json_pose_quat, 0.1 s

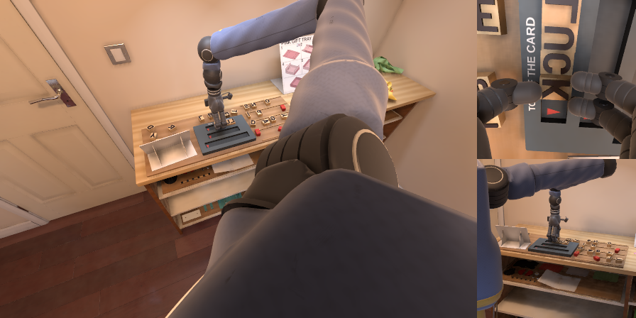R 583 -674 45, 1 -1 -100, -79 61 -1, 28, tips 0 -27 158, 15 24 160, -15 24 160. Base. Head -59 51. Camera 94 -75 708, 32 -53 -78, -86 -52 0
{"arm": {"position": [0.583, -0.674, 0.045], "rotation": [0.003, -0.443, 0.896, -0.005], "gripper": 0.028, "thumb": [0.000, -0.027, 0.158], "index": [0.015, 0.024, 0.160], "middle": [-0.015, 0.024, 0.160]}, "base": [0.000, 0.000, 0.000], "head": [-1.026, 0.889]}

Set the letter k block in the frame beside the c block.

{"arm": {"position": [0.583, -0.674, 0.040], "rotation": [0.006, -0.443, 0.896, -0.007], "gripper": 0.013, "thumb": [0.000, -0.024, 0.157], "index": [0.015, 0.021, 0.159], "middle": [-0.015, 0.021, 0.159]}, "head": [-1.024, 0.889]}
